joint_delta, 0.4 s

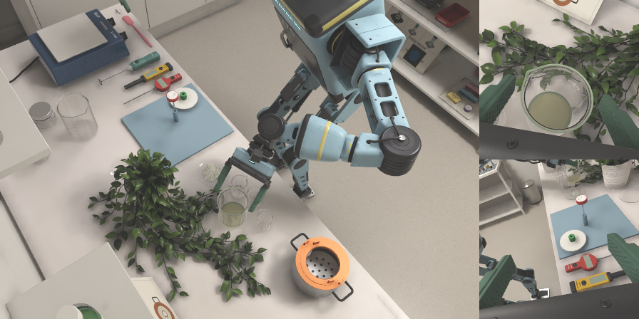R joints 92 41 -28 79 -59 99 -47, 535 -223 1157, -12 89 -44, 99 9 -8, 110. L joints 121 74 -102 123 -146 77 88, 548 434 1002, 70 39 -59, 49 -87 0, 100. Torso joints 420. Camera 815 905 2022, -27 -47 -84, -89 45 4

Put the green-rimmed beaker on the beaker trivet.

L477491494473479474509500
